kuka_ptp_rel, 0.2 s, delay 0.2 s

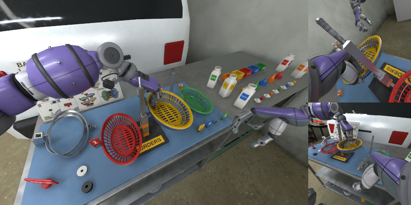R joints 114 115 -94 125 127 -51 -18, 312 -330 948, -17 47 -87, 94 35 0, 40, tips 15 19 125, 24 74 126, 6 74 126, -10 40 66. L joints 111 23 -80 86 103 -62 -41, 515 -67 950, 7 -6 -100, 13 99 -5, 9, tips 13 -31 125, 22 -55 123, 6 -56 123, -10 -43 56. Torso joints 389. Base. Head -11 44. Camera 180 -16 1272, 71 -14 -69, -19 -98 0

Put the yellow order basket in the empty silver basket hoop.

R: GRIP(40.6)
L: GRIP(35.0)
L: SET_thumb({thumb_x 1.2, thumb_y 1.7, thumb_z -1.0})
L: SET_ring({ring_x 0.1, ring_y 0.9, ring_z 1.4})
